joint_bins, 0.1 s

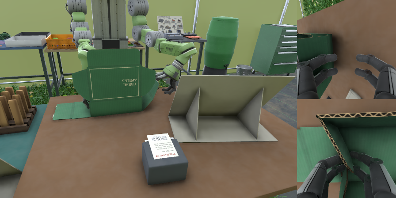R joints -12 32 36 25 37 -114 -47, 634 -80 13, 1 0 -100, -11 99 0, 0, tips 18 0 142, 18 15 142, -18 6 142, -18 -10 143. L joints 23 16 57 21 80 -130 -54, 579 263 61, 6 -55 -83, -9 83 -55, 41, tips 19 28 130, 18 -29 130, -18 -28 130, -18 28 131. Torso joints 649. Base. Camera 1495 38 486, -88 16 -45, 16 99 3

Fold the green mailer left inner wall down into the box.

128 128 128 128 128 128 128 0 128 128 128 128 128 128 128 128 128 128 128 128 121 123 136 129 129 129 136 83 128 128 128 128 128 128 128 128 128 128 128 128 128 128 128 128
